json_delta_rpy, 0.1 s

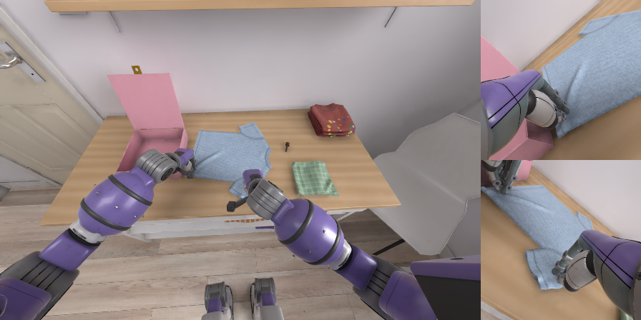R 397 -58 768, 3 0 -100, 100 3 3, 0, tips 13 44 121, 23 51 126, 2 51 126, -13 51 121. L 504 155 769, 3 -1 -100, -98 18 -4, 0, tips 14 -46 122, 23 -52 126, 3 -50 125, -13 -51 122. Base. Head -5 55. Camera 156 -6 1308, 57 -5 -82, -9 -100 0

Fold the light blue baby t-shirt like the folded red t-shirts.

{"right": {"position": {"x": 1.3, "y": 1.9, "z": 0.0}, "rotation": {"roll": 0.0, "pitch": -0.3, "yaw": -0.5}, "thumb": {"thumb_x": -0.2, "thumb_y": -3.7, "thumb_z": 0.9}, "index": {"index_x": 1.3, "index_y": 3.9, "index_z": 0.9}, "middle": {"middle_x": 0.0, "middle_y": 3.5, "middle_z": 0.5}, "ring": {"ring_x": 0.0, "ring_y": 4.4, "ring_z": 0.5}}, "left": {"position": {"x": 0.3, "y": 0.5, "z": 0.1}, "rotation": {"roll": -0.1, "pitch": -0.8, "yaw": 0.0}, "thumb": {"thumb_x": -0.3, "thumb_y": 4.1, "thumb_z": 0.8}, "index": {"index_x": 1.3, "index_y": -4.4, "index_z": 1.5}, "middle": {"middle_x": -0.5, "middle_y": -3.8, "middle_z": 0.2}, "ring": {"ring_x": 0.0, "ring_y": -3.0, "ring_z": 0.5}}}
